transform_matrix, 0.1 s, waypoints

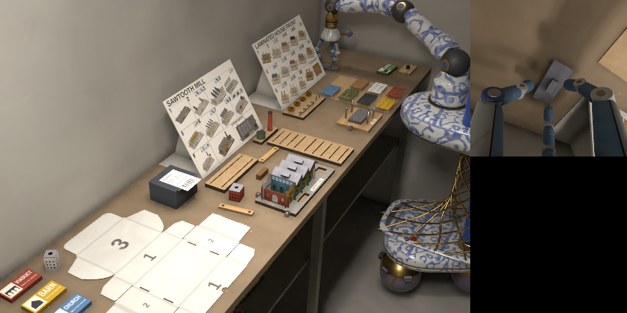R 662 -170 39, 0 0 -100, 0 100 0, 55, tips 0 -35 147, 31 18 147, -31 18 147. Base. Camera -370 2367 1180, 44 -72 -53, -86 -52 -1
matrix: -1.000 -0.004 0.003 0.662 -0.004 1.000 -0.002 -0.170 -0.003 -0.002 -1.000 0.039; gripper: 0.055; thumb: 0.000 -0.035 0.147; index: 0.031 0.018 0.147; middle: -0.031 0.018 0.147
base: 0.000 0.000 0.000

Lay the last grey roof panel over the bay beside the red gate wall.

matrix: -1.000 -0.019 0.003 0.662 -0.019 1.000 -0.001 -0.174 -0.003 -0.001 -1.000 0.015; gripper: 0.041; thumb: 0.000 -0.027 0.146; index: 0.025 0.014 0.147; middle: -0.024 0.014 0.147
base: 0.000 -0.001 0.000
